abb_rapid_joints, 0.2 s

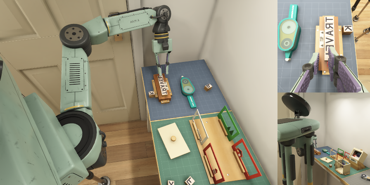R joints -66 108 98 81 -137 -95 -70, 692 146 70, -27 -41 -87, -84 55 0, 19. Torso joints 578. Camera 281 -219 635, 34 49 -80, 77 -64 -6
MoveAbsJ [-65.7,108.0,97.9,81.3,-136.6,-95.2,-70.3], vmax, fine, tool0;
g_MoveTo 19.2;
Set_torso [578.0];

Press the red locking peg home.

MoveAbsJ [-65.6,107.8,98.0,81.3,-136.4,-95.0,-70.3], vmax, fine, tool0;
g_MoveTo 18.6;
